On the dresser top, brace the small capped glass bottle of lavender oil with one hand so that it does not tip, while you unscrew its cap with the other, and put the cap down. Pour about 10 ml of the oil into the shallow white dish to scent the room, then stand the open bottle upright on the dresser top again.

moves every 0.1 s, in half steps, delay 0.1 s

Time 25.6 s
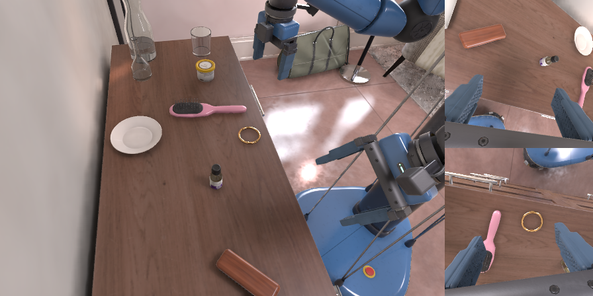C550 R532610408500600500554500416094e608576407 L546603310441579514469462587094e658576315

hold
R500500500500516500500 L496498507498502499500
R500500500500544500500 L490494515495506497500
R500500500500570500500 L478490529492512494500
R500500500500588500500 L466486542487518491462
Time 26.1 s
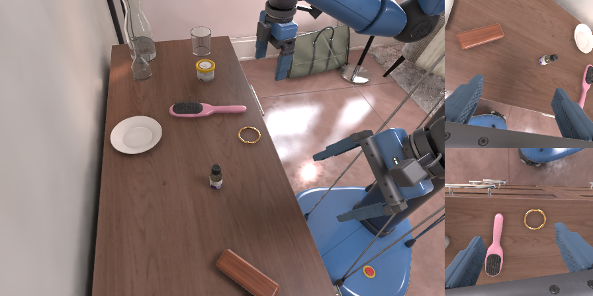C550 R532610408500600500533500406094e608576407 L545602312443581514471465589094e656575315

R500500500500596500500 L459484554483522489500
R500500500500598500500 L454482561482524488500
R500500500500598500500 L454480561482524488500
R500500500500598500500 L459480557483522489500
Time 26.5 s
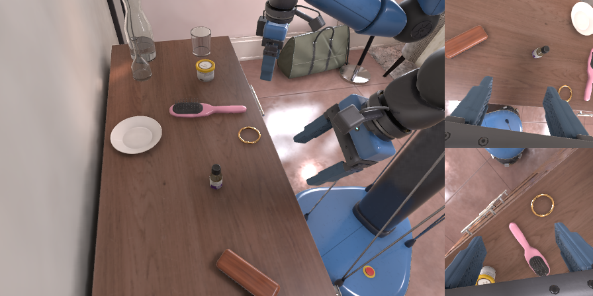C550 R532610408500600500462500408094e608576407 L535599324452587512485478596063e642573316

R500498500500600500500 L467484545487518491500
R502498501500600500500 L477488530492514494500
R502500501500590500500 L489492517495508497500
R501500498500578500500
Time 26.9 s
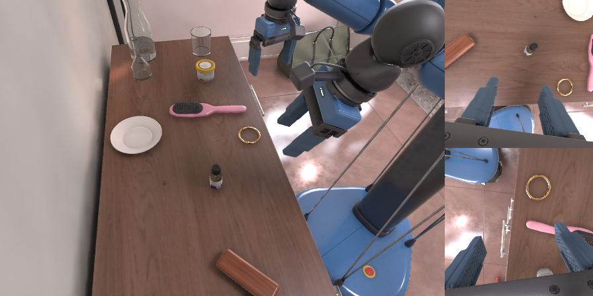C550 R532610408500600500409501459094e608576407 L529596333459591509496488599056e629569320

R499500494496554502500
R495500487492526502500
R488502475485512504500
R480504462477512506500
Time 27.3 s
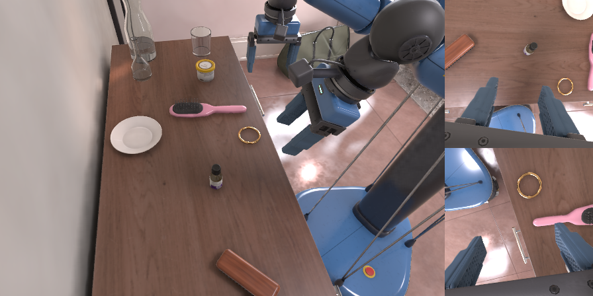C550 R531611406499600496400499492094e608576407 L529595333459591509496489599056e628568320

R476506453471514507500
R474506449467514509500
R474504449467516509500
R473502450467516509468
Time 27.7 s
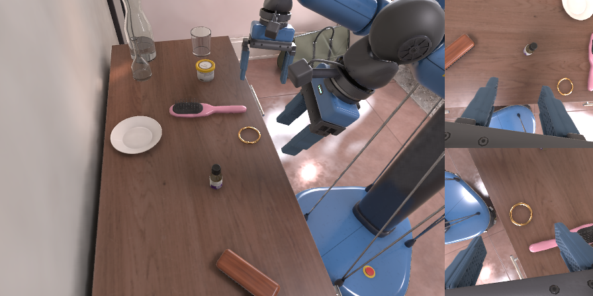C550 R525612395492596474400493504094e607576407 L528595333459591509496489599056e628568320

R475504452466516508500
R475504452466516508500
R475502452467518509500
R474500453467518509500
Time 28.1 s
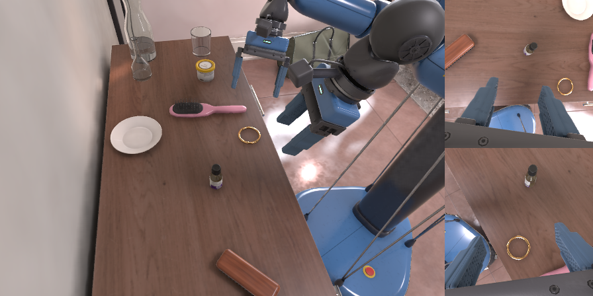C550 R519613384482586452402490519091e608576407 L529595333459591509496488599056e628568320

R474500453467516509500
R474500453467516509500
R474500453466516508500
R474500453466516508500
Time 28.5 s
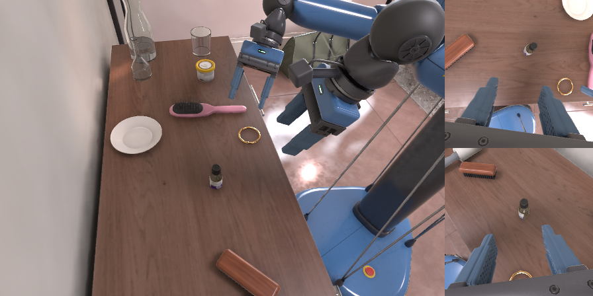C550 R513613373469570436406490534062e611576406 L529595333459591509496489599056e628568320

R474500453467516509500
R474500453467518509500
R474500456469516510500
R476500457470514509500
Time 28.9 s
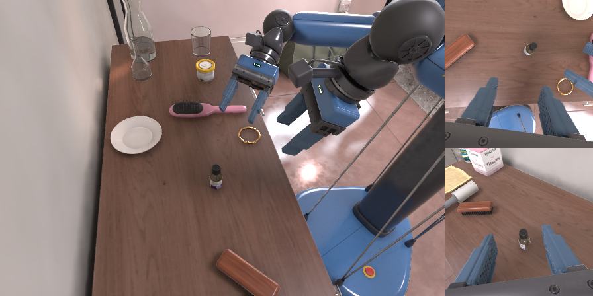C550 R507613363457550425412495548062e612575407 L529595333459591509496489599056e628568320

R480498465476512508500
R484500477484510506500
R492500487491506503500
hold
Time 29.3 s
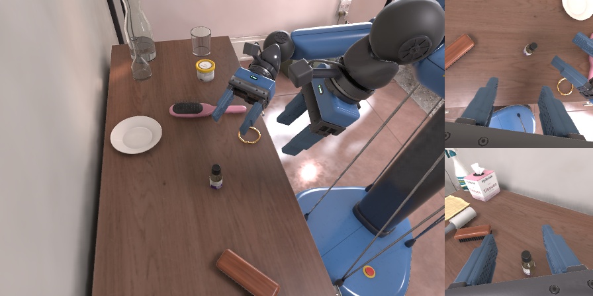C550 R503613356448535422417500555062e612575407 L529595333459591509496488599056e628568320

hold
hold
R500502500 L500504500
R500514500e498514499 L500514500e502514501
R500526500e500530500 L500528500e500530500
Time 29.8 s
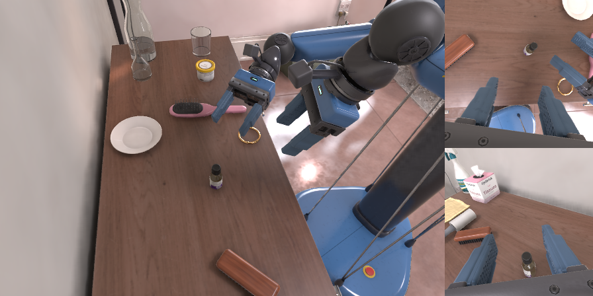C550 R503614356448534422417500556062e612575407 L529596333459591509496488599056e628568320

R500538500e500540500 L500538500e502540501
R500548500e497540501 L500546500e503542499
R500550500e496540499 L500550500e504542501
R500544500e497540501 L500544500e503540499
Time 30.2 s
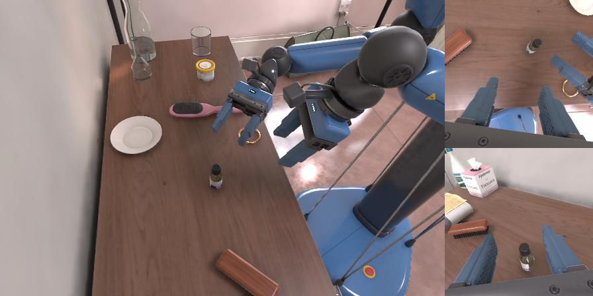C550 R503624356448534422417500556062e611583407 L529606333459591509496489599056e628576320

R500538500e500540500 L500538500e502540501
R500538500e500540500 L500538500e500540500
R500538500e500540500 L500538500e500540500
R500538500e500540500 L500536500e500540500
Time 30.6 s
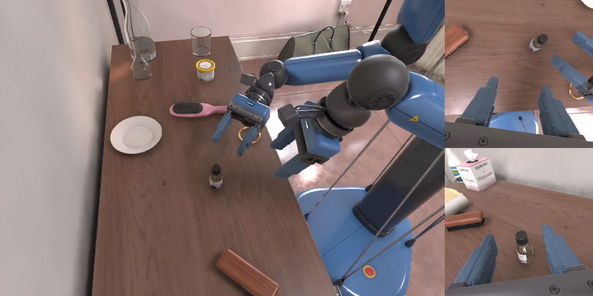C550 R503633356448534422417500556062e611592407 L529615333459591509496488599056e628585320

R500538500e500540500 L500538500e502540501
R502536501e500540500 L500538500e500540500
R502538501e500540500 L502538501e500540500
R501540498e500540500 L502538501e502540501
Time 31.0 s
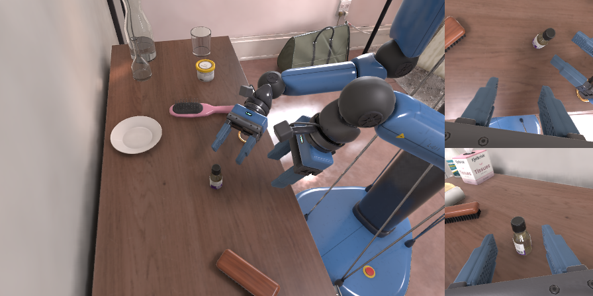C550 R503641356448534422417500556062e611601407 L529624333459591509496488599056e628594320

R501536498e500540500 L500536500e500540500
R500524500e503538499 L500524500e497538501
R500510500e502522501 L500510500e497522501
R500502500
